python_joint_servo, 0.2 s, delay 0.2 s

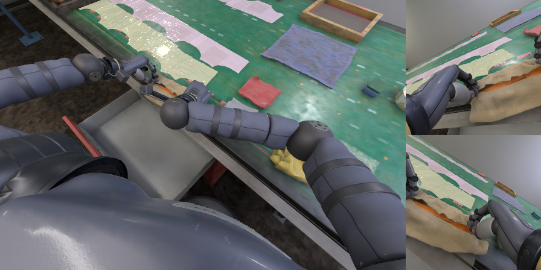R joints 62 -12 -91 94 7 -102 107, 456 201 885, 32 18 -93, 94 -15 30, 0, tips 15 43 123, 24 50 124, 6 55 124, -10 43 56, -22 42 51. L joints -47 82 27 116 65 -20 28, 488 383 886, 27 -25 -93, -95 10 -30, 0, tips 15 -43 123, 23 -52 125, 6 -52 124, -10 -44 56, -22 -42 50. Torso joints 655. Base. Head 22 62. Camera 110 25 1347, 43 18 -88, 38 -93 0
right.servo_j([1.091, -0.208, -1.592, 1.633, 0.123, -1.782, 1.862])
right.gripper.move(0.000)
right.move_thumb(0.015, 0.043, 0.123)
right.move_index(0.024, 0.050, 0.124)
right.move_middle(0.006, 0.055, 0.124)
right.move_ring(-0.010, 0.043, 0.056)
right.move_little(-0.022, 0.042, 0.051)
left.servo_j([-0.813, 1.436, 0.477, 2.020, 1.133, -0.342, 0.483])
left.gripper.move(0.000)
left.move_thumb(0.015, -0.043, 0.123)
left.move_index(0.023, -0.052, 0.125)
left.move_middle(0.006, -0.052, 0.124)
left.move_ring(-0.010, -0.044, 0.056)
left.move_little(-0.022, -0.042, 0.050)
torso.move(0.655)
base.move(0.000, 0.000, 0.000)
head.move(0.386, 1.083)

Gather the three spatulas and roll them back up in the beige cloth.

right.gripper.move(0.017)
right.move_thumb(0.015, 0.029, 0.125)
right.move_index(0.024, 0.063, 0.126)
right.move_middle(0.006, 0.065, 0.125)
right.move_ring(-0.010, 0.040, 0.063)
right.move_little(-0.021, 0.039, 0.057)
left.gripper.move(0.017)
left.move_thumb(0.015, -0.029, 0.125)
left.move_index(0.024, -0.065, 0.126)
left.move_middle(0.006, -0.065, 0.125)
left.move_ring(-0.010, -0.039, 0.063)
left.move_little(-0.021, -0.039, 0.057)
